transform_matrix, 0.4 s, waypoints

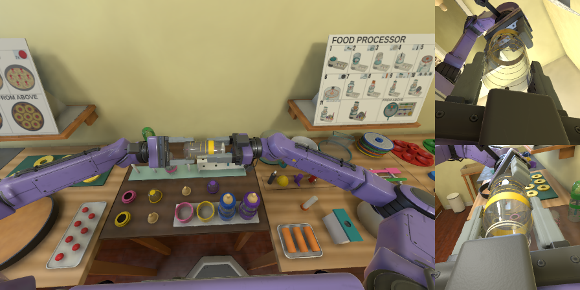R 429 8 294, -2 100 0, 100 2 0, 58. L 429 72 293, 2 -100 0, 71 1 71, 57. Base. Camera 130 -3 641, 68 -2 -74, -4 -100 0
right matrix: -0.003 1.000 -0.019 0.429 0.000 0.019 1.000 0.008 1.000 0.003 0.000 0.294; gripper: 0.058
left matrix: 0.708 0.706 0.016 0.429 0.014 0.008 -1.000 0.072 -0.706 0.708 -0.005 0.293; gripper: 0.057
base: 0.000 0.000 0.000

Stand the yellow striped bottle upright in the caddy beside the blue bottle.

right matrix: -0.004 1.000 -0.021 0.428 0.001 0.021 1.000 0.008 1.000 0.004 -0.001 0.294; gripper: 0.053
left matrix: 0.708 0.706 0.019 0.429 0.016 0.011 -1.000 0.081 -0.706 0.708 -0.003 0.293; gripper: 0.076
